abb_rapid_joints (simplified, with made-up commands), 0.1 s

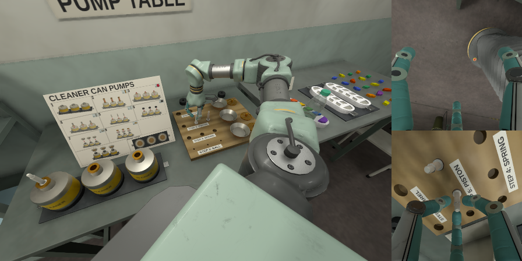R joints 88 75 -100 94 -119 94 81, 435 -500 56, 0 0 -100, 0 100 0, 24, tips 0 -20 146, 17 10 147, -18 10 146. L joints 95 84 -80 134 -123 125 -64, 301 383 188, 0 0 -100, 33 -95 0, 142, tips 0 82 147, 71 -41 147, -71 -41 147. Torso joints 446. Base. Head -50 48. Camera 75 -61 567, 43 -52 -74, -77 -64 0
T_ROB_R: MoveAbsJ [88.1,74.7,-99.5,93.7,-119.3,94.0,81.2], v10, fine, tool0;
T_ROB_R: g_MoveTo 23.8;
T_ROB_R: Set_thumb [0.0,-19.8,146.5];
T_ROB_R: Set_index [16.7,9.6,146.9];
T_ROB_R: Set_middle [-17.7,10.3,146.4];
T_ROB_L: MoveAbsJ [95.4,84.3,-80.2,134.5,-122.5,125.0,-63.6], v10, fine, tool0;
T_ROB_L: g_MoveTo 142.1;
T_ROB_L: Set_thumb [0.0,82.0,146.6];
T_ROB_L: Set_index [71.1,-41.0,146.5];
T_ROB_L: Set_middle [-71.1,-41.0,146.5];
Set_torso [446.2];
Set_base [0.0,0.0,0.0];
Set_head [-50.3,47.9];

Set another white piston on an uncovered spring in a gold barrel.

T_ROB_R: MoveAbsJ [87.0,74.8,-99.5,93.9,-119.2,92.6,82.0], v60, fine, tool0;
T_ROB_R: g_MoveTo 15.0;
T_ROB_R: Set_thumb [0.0,-14.9,146.5];
T_ROB_R: Set_index [11.8,6.6,146.9];
T_ROB_R: Set_middle [-13.8,8.3,146.4];
T_ROB_L: MoveAbsJ [95.5,84.4,-80.2,134.5,-122.5,125.0,-63.6], v10, fine, tool0;
Set_base [0.1,0.0,0.0];
